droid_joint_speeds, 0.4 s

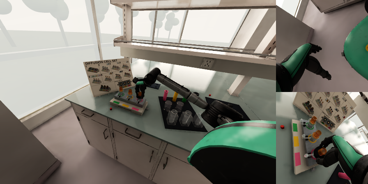R joints 46 60 -31 97 53 -72 27, 570 -367 962, -1 0 -100, 100 -8 -1, 44, tips 15 17 124, 24 76 126, 6 76 125, -10 40 59, -21 40 54. L joints -25 9 0 60 3 0 -4, 131 312 419, -13 16 -98, -99 7 14, 96, tips 15 12 123, 21 -106 124, 4 -106 125, -13 -107 122, -28 -104 102. Torso joints 267. Base. Head -32 28. Camera 122 -48 1342, 70 -47 -54, -53 -85 5

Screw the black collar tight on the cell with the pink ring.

[0.30, -0.57, -0.22, -0.19, -1.07, -1.21, 1.78, 0.69, 0.000, 0.000, 0.000, 0.000, 0.000, 0.000, 0.000, 0.000, 0.000, -0.002, 0.004, -0.005, -0.001, 0.002, -0.003, 0.00, 0.00, 0.00, 0.00, 0.00, 0.00, 0.00, 0.00, 0.000, 0.000, 0.000, 0.000, 0.000, 0.000, 0.000, 0.000, 0.000, 0.000, 0.000, 0.000, 0.000, 0.000, 0.000, 0.000, 0.000, 0.000, 0.000, 0.00, 0.00]
